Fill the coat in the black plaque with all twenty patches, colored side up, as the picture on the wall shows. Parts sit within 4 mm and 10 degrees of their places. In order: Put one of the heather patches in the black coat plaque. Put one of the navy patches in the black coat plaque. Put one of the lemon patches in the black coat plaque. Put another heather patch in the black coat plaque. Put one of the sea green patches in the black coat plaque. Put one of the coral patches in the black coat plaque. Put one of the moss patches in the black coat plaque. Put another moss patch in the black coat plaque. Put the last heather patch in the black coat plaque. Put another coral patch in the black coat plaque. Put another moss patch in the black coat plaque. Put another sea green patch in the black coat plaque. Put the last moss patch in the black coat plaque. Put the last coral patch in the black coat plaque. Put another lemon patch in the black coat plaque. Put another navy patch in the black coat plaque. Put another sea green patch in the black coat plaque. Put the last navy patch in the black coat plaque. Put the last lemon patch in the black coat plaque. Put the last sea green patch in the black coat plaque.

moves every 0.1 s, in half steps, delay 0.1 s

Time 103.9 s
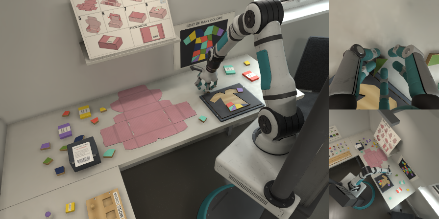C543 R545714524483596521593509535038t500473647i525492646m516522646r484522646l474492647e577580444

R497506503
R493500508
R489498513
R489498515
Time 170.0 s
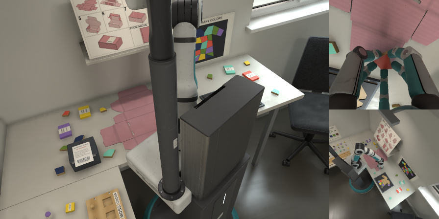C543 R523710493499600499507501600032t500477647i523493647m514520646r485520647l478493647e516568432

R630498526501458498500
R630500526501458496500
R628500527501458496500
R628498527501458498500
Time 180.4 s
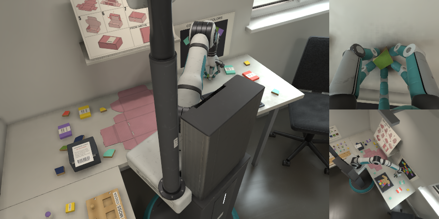C543 R558718560500600499405500531034t500473647i528491647m513519647r485520647l474492647e532608474

Rt500505499i495502498m498497498r504494498l507502498
R501496498
R501486498i496501498r502496498l505501498
R501474498m499497498
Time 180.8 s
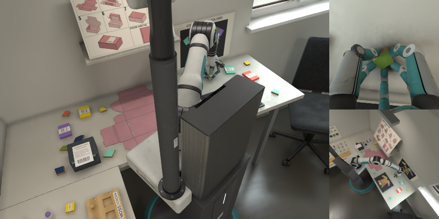C543 R558717560500600499405500531032t500474647i527492646m513518646r487519646l476492647e532607474

R499462497t500503498
R499456497
R501468498
hold
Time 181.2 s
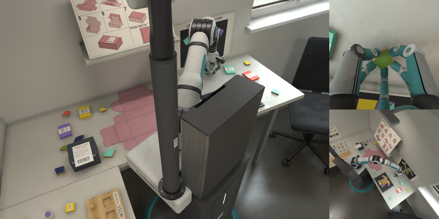C543 R558710560500600499405500531032t500473646i527491646m513518646r487519646l476492647e531604472

R501498498
hold
R499498497502502501500
R502496494502506501500t500504499i496500499r501496499
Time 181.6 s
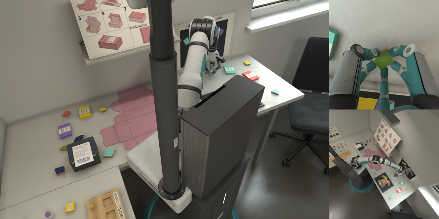C543 R558710560500600500405500531032t500473646i527491646m513518646r487519646l476492647e531604472

R506496489500514500500
R508498482500528500500
R512498477500542500500
R516498470500554500500
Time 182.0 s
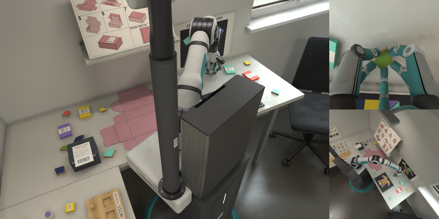C543 R560710557500600500413500550032t500473647i528491646m513518646r487519646l476492647e532602470

R518498464500562500500m500497499
R519498462500568500500
R521496463500568500500
R521498463500568500500
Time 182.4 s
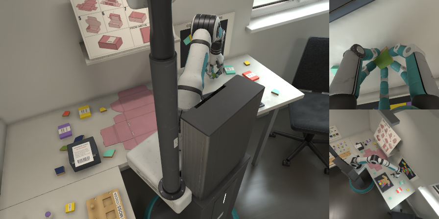C543 R564710550500600500447500585032t500473647i528491646m513518646r487519646l476492647e534597466

R521498463500568500500
R519498462498570499500
R519496462498570499500
R521498463500568500500
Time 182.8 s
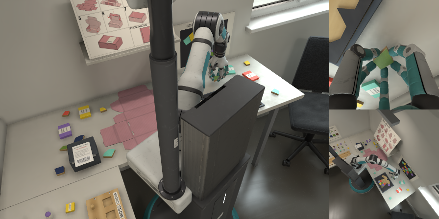C543 R568710542500600500496500600032t500473647i528491646m513518646r487519646l476492647e535593462

R521498463500568500500
R519498462500568500500
R519498462500568500500i495500498m500498499r500495498
R518498464500568500500
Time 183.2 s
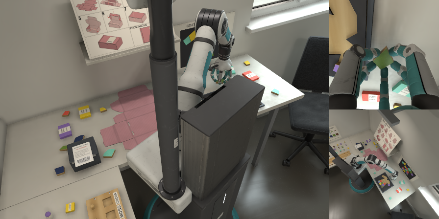C543 R572710534500600500545500589032t500473647i528491646m513518646r487519646l476492647e537590458

R518498464500570500500
R521498463500570500500
R521496463500568500500
R519498462498568499500
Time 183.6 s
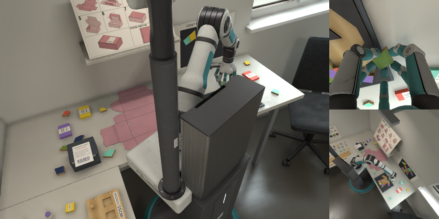C543 R577710526500600500584500555032t500473647i527491646m513518646r487518646l476492647e539587454

R517498466498566499500
R516498470500558500500
R513500473500546500500
R508502482501532498500
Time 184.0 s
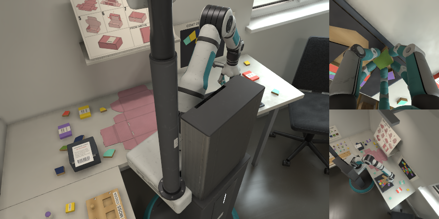C543 R581710520500600500599500515032t500473647i527491646m513518646r487518646l476492647e540585451

R506506489501520498500
R502512494
R501516498500502500500
R498512499
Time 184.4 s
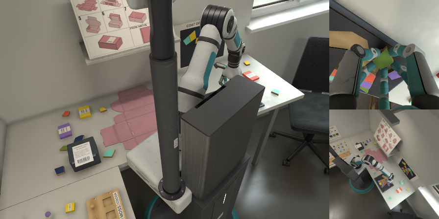C543 R581713519500600500600500506032t500473647i527491646m513518646r487518646l476492647e541585451

R498508499t500503499i497500499m500499500r501497499l504501499
Rt500501500i499500500r500499500l501500500
Rt500499500i501500500m500501500r499500500l499500500
Rr499500500
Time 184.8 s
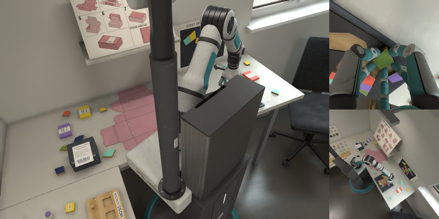C543 R581714519500600500600500506033t500473647i528491646m513518646r486519647l475492647e541586452

Rt500499500m501501500r499501500
Rt500499500i501499500l499500500
Rt500497500i503499500m503503500r498503500l497499500
Rt500495500i505498500m504506500r496506500l495498500
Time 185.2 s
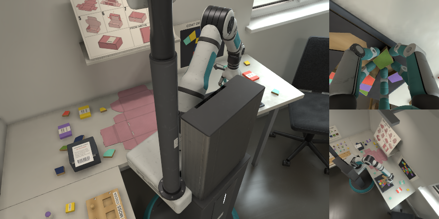C543 R581714519500600500600500506036t500471647i529490646m514520646r485520647l474492647e541586452

Rt500497499m504506500r496506500
Ri502499500
Rr498502500
Ri498501500
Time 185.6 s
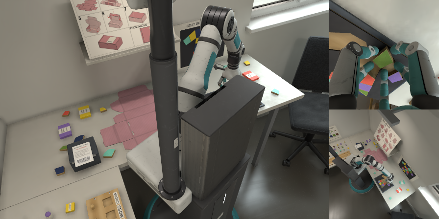C543 R581714519500600500600500506048t500468646i532489646m518525646r481526647l469490647e541586452

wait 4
R498498499
hold
hold
hold
R498496499497500495500
R498494499490500484500
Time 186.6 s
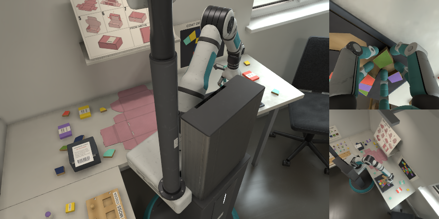C543 R581714519502600499600499506048t500468646i531490646m518526646r481526647l469490647e540586452

R499490497485500476500
R501492498483500474500
R505494497488500479500
R509496497
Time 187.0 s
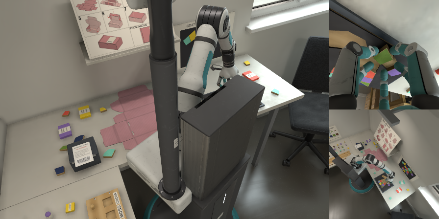C543 R582713518518598489598483507048t500468646i531490646m518526646r481526647l469490647e536586455

R511496497499500497500
R509498497
R508498496
R509498497
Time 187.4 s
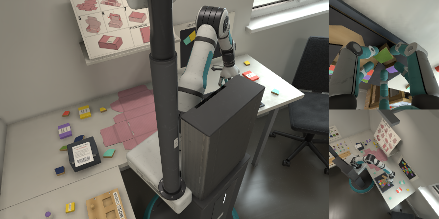C543 R584712518519597488598482507048t500468646i531490646m518526646r481526647l469490647e537587455

R509498499
R509498499
R509498497
R509498497
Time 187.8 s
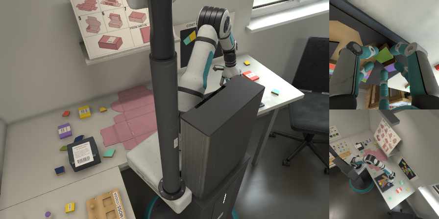C543 R587712518519597488598482507048t500468646i531490646m518526646r481526647l469490647e538587455

R509498497
R508498496
R507498498
R509498499
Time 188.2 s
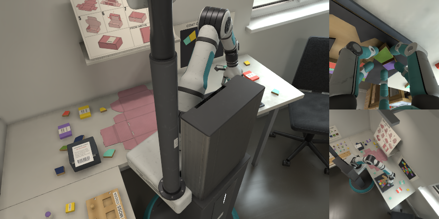C543 R589712518519597488598482507048t500468646i531490646m518526646r481526647l469490647e539588455

R509500499
R509498499
R507498498
hold
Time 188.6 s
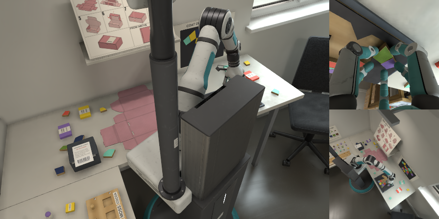C543 R591712518519597488598482507048t500468646i531490646m518526646r481526647l469490647e540588455

hold
R496498501
R493498502
hold
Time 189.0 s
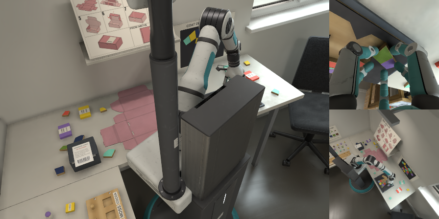C543 R590712518519597488598482507048t500468646i531490646m518526646r481526647l469490647e540588455

hold
hold
R498486499
R501478498t500501500i499500500r501499500l501501499
R513478498499500502500t500502500i497501499m499498500r502497499l505502498
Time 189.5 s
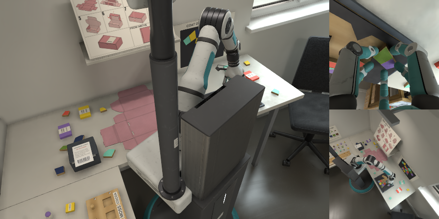C543 R590711518519597488598482507048t500468646i531490646m518526646r481526647l469490647e539587454

R531486495501498504500t500503499i496501499m498497499r503496498l506502498
R561492494504496508500t500500501i499500500m500499500r501499500l501500500
R587496492506494508500m501501501r499501501l498499501
R613498490505492510500t500499501
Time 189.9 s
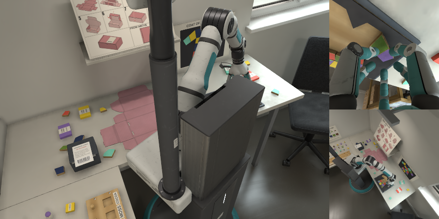C543 R599708518515598490599485509043t500470646i529491646m517524646r483523646l473491646e546590453

R630498490506490513500
R637498488508488513500
R635498487508488513500l499500500
R617498490507490511500
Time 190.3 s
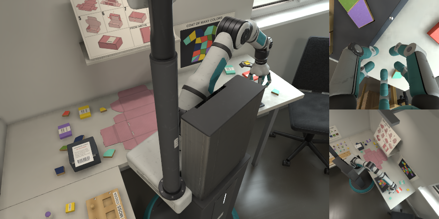C543 R627708516506600495599495516046t500469647i529490646m518525647r482525647l471490647e562603452

R595502491506492508500
R564510496505494504500
R539518498504498501500
R515512499
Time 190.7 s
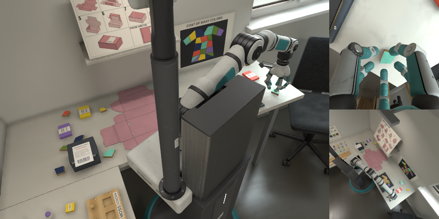C543 R646710515500600499598500521046t500469647i529490646m518525647r482525647l471490647e572616452

R503504499
hold
R498498499500500500500
hold
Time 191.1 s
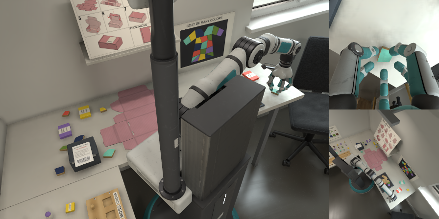C543 R647712514500600500598500521046t500469647i529490646m518525647r482525647l470490647e573617452

hold
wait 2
R497498501
hold
R496498501
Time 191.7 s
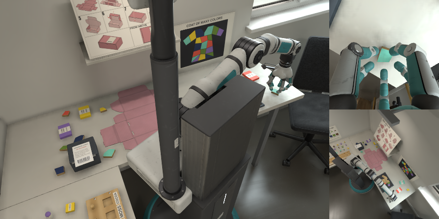C543 R647712515500600500598500521046t500469647i529490646m518525647r482525647l470490647e573617452

hold
hold
hold
R501514498500498500500
R501528498
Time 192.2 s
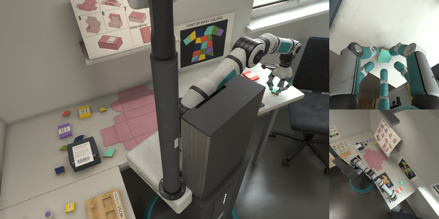C543 R647712515500600500598500521046t500469647i529490646m518525647r482525647l470490647e573618452

R499530497
R498520499
R498510499
hold
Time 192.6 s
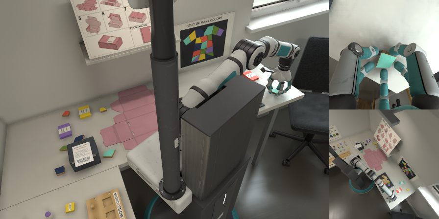C543 R647718515500600500598500522046t500469647i529490646m518525647r482525647l470490647e574620453

hold
Rt500504500i498501501m498497500r502497500l503501500
Rt500506500i496501501m497496500r503496500l505501500
Rt500506500i496502500m497496500r503496500
Rt500506500i494502500m497496500r503496500l505502500
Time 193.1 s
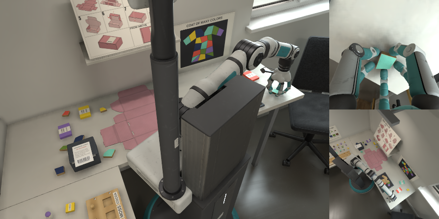C543 R647718515500600500598500522039t500473647i527491647m517523647r484522647l473491647e574620453

Rt500506500i494502500m497496500r503496500l505502500
Rt500501500i499500500m498498500r501499500l505502500
Rt500503498i496501498m498497498r503497498l503501498
Rt500504497i494502496m496494496r504494496l505502497
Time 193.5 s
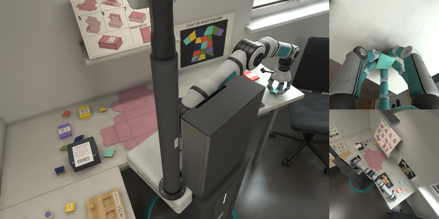C543 R647718515500600500598500522034t500476647i525492648m515521648r485521647l477492647e573620453

R498494499m496495497r504495497l504502498
R498482499
R498468499t500504499i494502498m497495498l503502498
R498456499
